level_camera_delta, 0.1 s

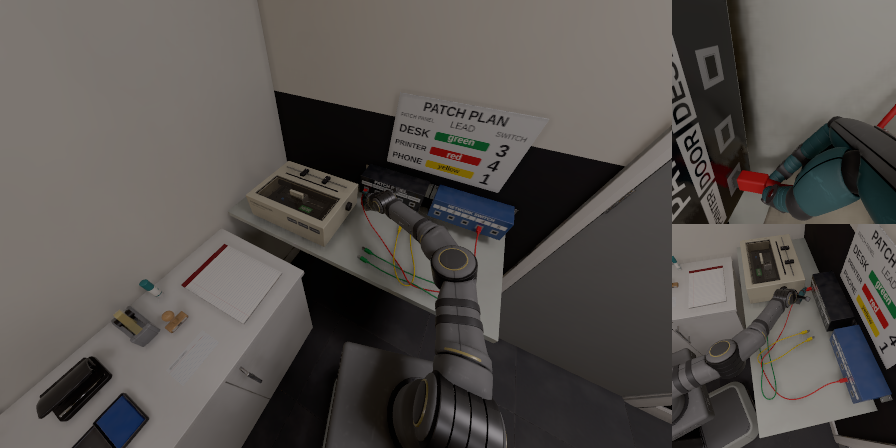R 117 618 719, -28 7 96, -4 100 -8, 0, tips 12 31 104, 13 46 106, 5 37 61. Base. Camera 693, 0 75 67, 100 0 0

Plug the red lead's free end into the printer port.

R501500503500500500500t503524489i505474487m500500497 B500500500
